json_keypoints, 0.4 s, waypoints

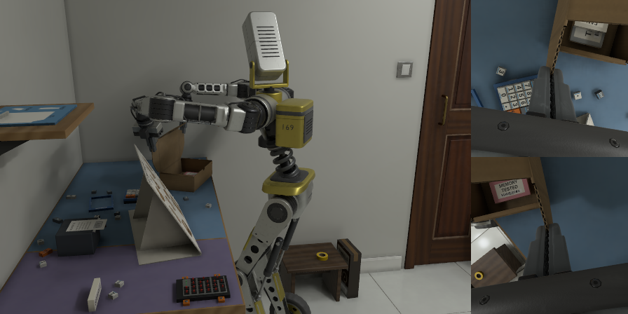R 528 -150 197, -4 33 -94, 99 11 0, 2. L 489 163 195, 4 -34 -94, -99 -12 0, 2. Base. Camera -524 1630 685, 38 -88 -29, -92 -40 -1
{"right": {"points": [532.6, -190.1, 310.1, 517.0, -151.2, 197.1, 538.9, -148.7, 197.1]}, "left": {"points": [484.7, 204.3, 308.1, 478.4, 162.1, 195.4, 500.5, 164.8, 195.4]}, "base": [0.0, 0.0, 0.000]}

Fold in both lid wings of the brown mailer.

{"right": {"points": [514.3, -189.1, 309.0, 508.2, -147.9, 196.0, 528.1, -149.7, 196.1]}, "left": {"points": [467.9, 199.3, 308.1, 471.0, 156.9, 195.4, 490.0, 163.2, 195.4]}}
